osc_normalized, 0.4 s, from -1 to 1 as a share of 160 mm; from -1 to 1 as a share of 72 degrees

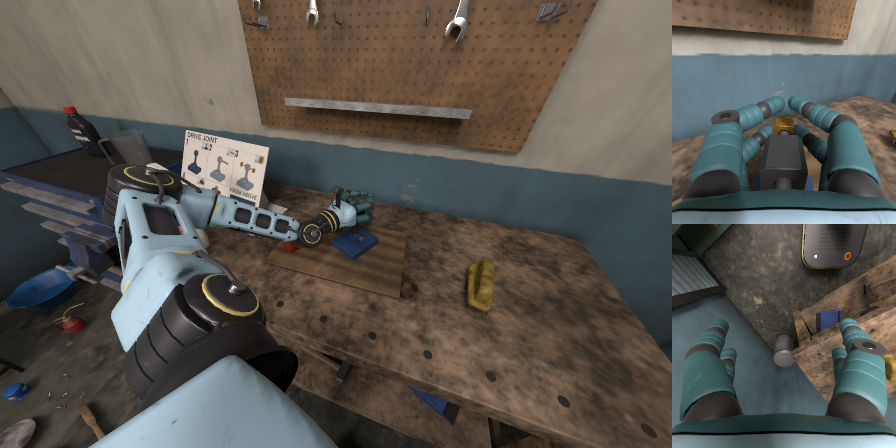R 298 -368 317, 0 0 -100, 0 100 0, 112, tips 19 -66 131, 19 66 131, -19 66 131, -19 -66 131. L 528 447 166, 100 6 3, 6 -100 1, 3, tips 19 12 129, 19 -7 127, -19 -18 131, -19 18 130. Base. Head 51 38. Camera 106 68 515, 49 61 -62, 78 -63 0

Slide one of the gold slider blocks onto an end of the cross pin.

[0.000, 0.000, 0.000, 0.000, 0.000, 0.000, -1.00, 0.000, 0.000, 0.000, 0.000, 0.000, 0.000, 0.000, 0.000, 0.000, 0.000, 0.000, 0.000, -0.011, -0.008, -0.001, 0.000, 0.000, 0.000, 0.96, 0.000, 0.000, 0.000, 0.000, 0.000, 0.000, 0.000, 0.000, 0.000, 0.000, 0.000, 0.000, 0.000, 0.000, 0.000, 0.000, 0.000]
